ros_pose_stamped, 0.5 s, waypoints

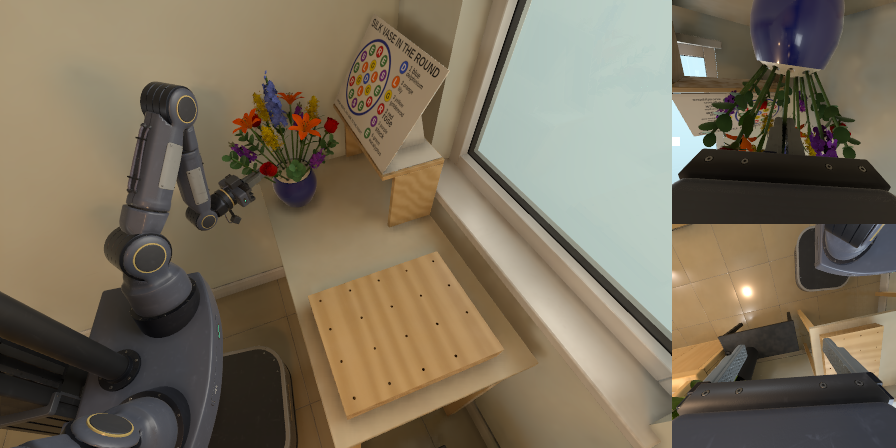R 282 -376 409, 0 0 -100, 0 100 0, 110. L 339 496 149, 80 60 3, -60 80 -4, 5. Base. Camera 458 -298 806, 8 63 -77, 98 -20 -6
right_pose: {position: {x: 0.2820, y: -0.3761, z: 0.4090}, orientation: {x: 0.000, y: -1.000, z: 0.000, w: 0.001}}
right_gripper: {position: 0.1100}
left_pose: {position: {x: 0.3386, y: 0.4962, z: 0.1494}, orientation: {x: -0.234, y: 0.656, z: 0.211, w: 0.686}}
left_gripper: {position: 0.0047}
base: {forward: 0.0000, left: 0.0000, turn_left: 0.000}

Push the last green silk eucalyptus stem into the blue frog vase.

right_pose: {position: {x: 0.2823, y: -0.3761, z: 0.4090}, orientation: {x: 0.000, y: -1.000, z: -0.001, w: 0.001}}
left_pose: {position: {x: 0.3548, y: 0.5126, z: 0.1558}, orientation: {x: -0.276, y: 0.624, z: 0.243, w: 0.689}}
left_gripper: {position: 0.0000}
